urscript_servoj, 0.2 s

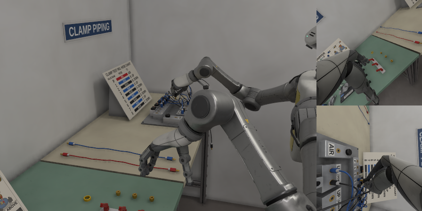R joints 44 44 -6 95 -142 77 141, 754 -324 1001, 50 -47 -73, 70 71 2, 0, tips 17 39 134, 17 61 135, 7 49 68, -11 47 60. L joints -12 70 48 135 81 -96 27, 403 529 1052, 0 0 -100, -100 0 0, 104, tips 9 10 133, 25 -112 135, 7 -113 135, -11 -113 131. Torso joints 649. Base. Camera 120 1146 1469, 43 -85 -32, -89 -45 -1
servoj([0.7680, 0.7766, -0.1112, 1.6581, -2.4807, 1.3402, 2.4626]) # right
rq_move(255) # right
set_thumb([0.017, 0.039, 0.134]) # right
set_index([0.017, 0.061, 0.135]) # right
set_middle([0.007, 0.049, 0.068]) # right
set_ring([-0.011, 0.047, 0.060]) # right
servoj([-0.2140, 1.2254, 0.8365, 2.3550, 1.4168, -1.6777, 0.4706]) # left
rq_move(0) # left
set_thumb([0.009, 0.010, 0.133]) # left
set_index([0.025, -0.112, 0.135]) # left
set_middle([0.007, -0.113, 0.135]) # left
set_ring([-0.011, -0.113, 0.131]) # left
set_torso([0.649])
set_base([0.000, 0.000, 0.0000])

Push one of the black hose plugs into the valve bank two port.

servoj([0.8523, 0.7012, -0.1507, 1.4756, -2.5617, 1.2339, 2.4220]) # right
set_thumb([0.022, 0.073, 0.117]) # right
set_index([0.025, 0.028, 0.117]) # right
set_ring([-0.011, 0.047, 0.059]) # right
servoj([-0.2142, 1.2248, 0.8377, 2.3546, 1.4182, -1.6782, 0.4703]) # left
set_base([0.000, 0.000, -0.0002])
